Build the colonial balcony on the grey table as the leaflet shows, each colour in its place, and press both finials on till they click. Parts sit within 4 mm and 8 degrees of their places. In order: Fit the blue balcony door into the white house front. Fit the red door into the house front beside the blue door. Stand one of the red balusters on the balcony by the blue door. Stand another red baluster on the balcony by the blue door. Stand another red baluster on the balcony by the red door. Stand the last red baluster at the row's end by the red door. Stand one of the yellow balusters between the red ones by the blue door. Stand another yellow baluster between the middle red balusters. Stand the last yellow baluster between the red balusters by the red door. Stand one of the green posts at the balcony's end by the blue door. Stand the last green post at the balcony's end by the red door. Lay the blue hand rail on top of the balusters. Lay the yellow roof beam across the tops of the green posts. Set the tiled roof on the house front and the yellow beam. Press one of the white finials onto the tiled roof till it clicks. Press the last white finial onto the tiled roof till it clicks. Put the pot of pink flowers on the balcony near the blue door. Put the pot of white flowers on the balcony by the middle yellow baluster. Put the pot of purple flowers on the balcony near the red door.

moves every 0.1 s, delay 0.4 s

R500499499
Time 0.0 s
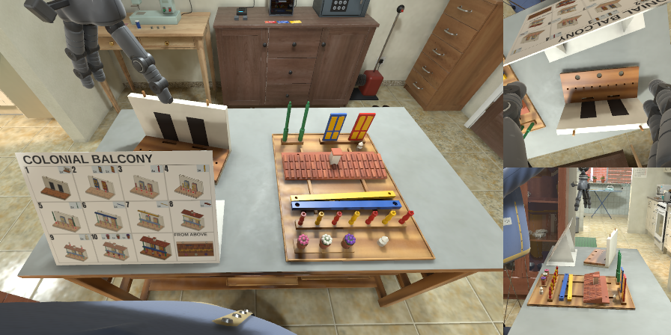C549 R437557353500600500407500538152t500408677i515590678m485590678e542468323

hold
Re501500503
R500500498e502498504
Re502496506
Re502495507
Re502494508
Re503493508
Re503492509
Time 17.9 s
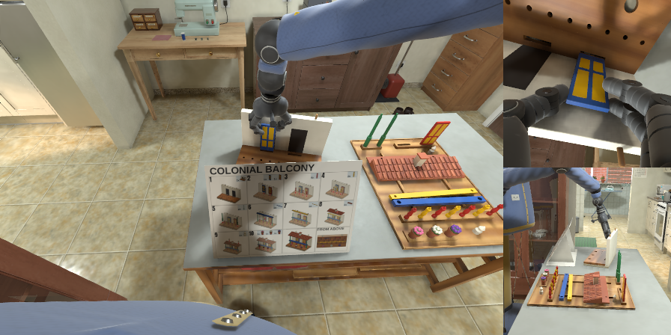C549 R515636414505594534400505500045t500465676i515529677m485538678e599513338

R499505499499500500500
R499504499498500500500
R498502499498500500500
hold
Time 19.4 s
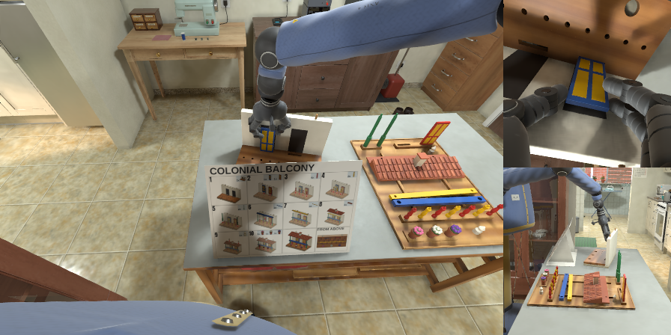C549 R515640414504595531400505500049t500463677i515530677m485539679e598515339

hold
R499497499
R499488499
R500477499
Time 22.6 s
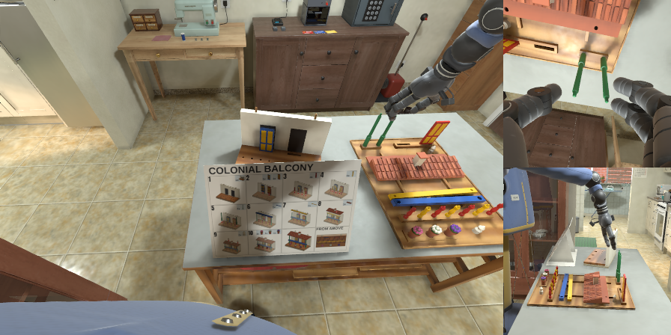C549 R639619417500595532401505484066t500455677i515543678m485544679e665510285

R553504510e498514511
R552507510500498499500e495515514
R546511510e495523517
R539514510501499499500e497530517
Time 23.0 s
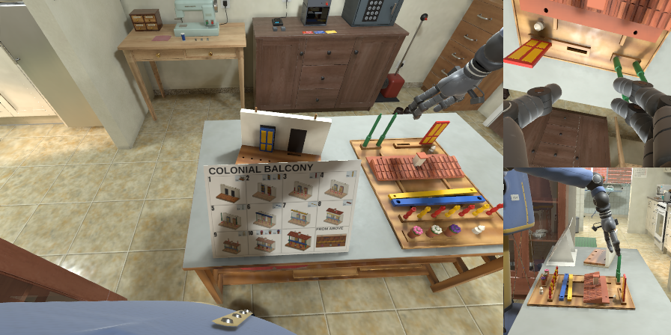C549 R663620421499594533402506480066t500455677i515543678m485544679e666513285

R529521508e497531516
R520524506
R508520504
R501514501
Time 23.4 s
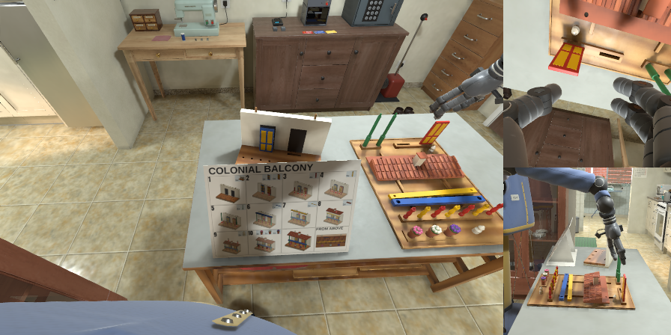C549 R684624426498595532403505477066t500455677i515543678m485544679e664520291

R498507499
hold
hold
hold
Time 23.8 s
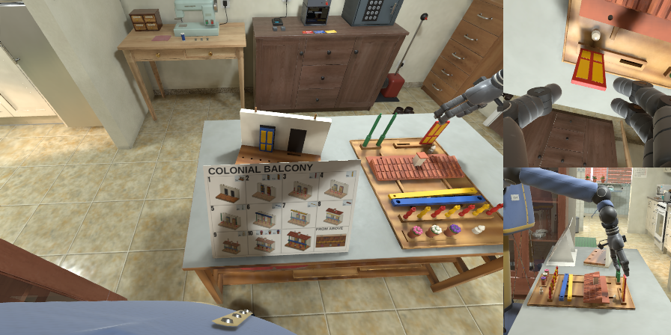C549 R692634428498595533403506477066t500455677i515543678m485544679e663527294

hold
hold
R498497500
hold
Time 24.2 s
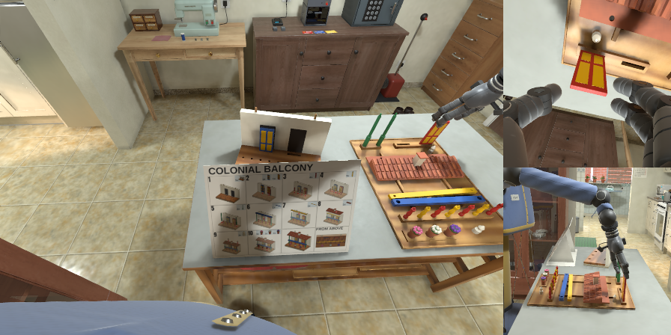C549 R692636428499594533403506477066t500455677i515543678m485544679e664528294

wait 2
R498507499
R498516499
R498518499
R498513499
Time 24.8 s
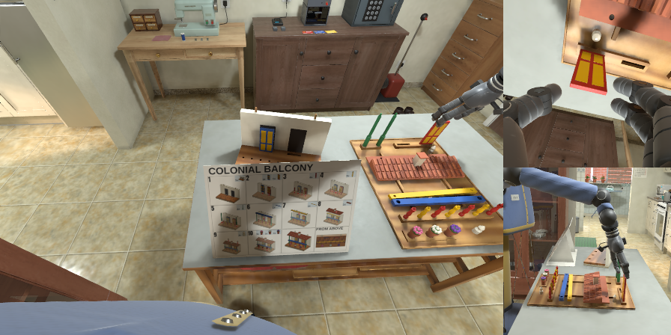C549 R691635428499594533403506477066t500455677i515543678m485544679e664528294

R498506499
hold
R499498499
hold
